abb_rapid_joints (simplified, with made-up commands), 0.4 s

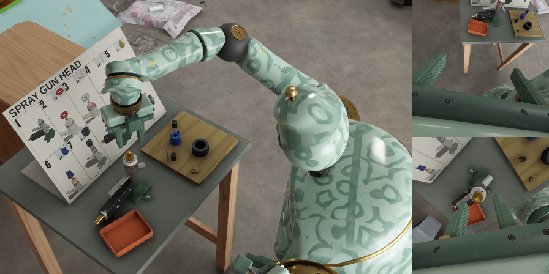R joints 137 14 -102 72 -104 115 65, 600 -73 203, 7 -3 -100, -73 -68 -3, 42. L joints 78 79 31 142 -88 127 -4, 276 272 317, 61 -45 -65, -59 -80 -1, 110. Torso joints 158. Base. Camera 213 651 1125, 17 -64 -75, -96 -27 1
T_ROB_R: MoveAbsJ [136.8,14.3,-102.2,72.5,-104.3,114.7,65.0], v10, fine, tool0;
T_ROB_R: g_MoveTo 42.1;
T_ROB_L: MoveAbsJ [77.5,79.3,30.8,141.9,-88.3,127.2,-4.1], v10, fine, tool0;
T_ROB_L: g_MoveTo 110.0;
Set_torso [157.7];
Set_base [0.0,0.0,0.0];

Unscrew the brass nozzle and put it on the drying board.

T_ROB_R: MoveAbsJ [133.0,12.5,-101.1,68.3,-103.9,115.7,83.7], v60, fine, tool0;
T_ROB_L: MoveAbsJ [77.5,79.2,31.0,141.9,-88.4,127.4,-4.2], v10, fine, tool0;
Set_base [0.1,0.2,0.0];
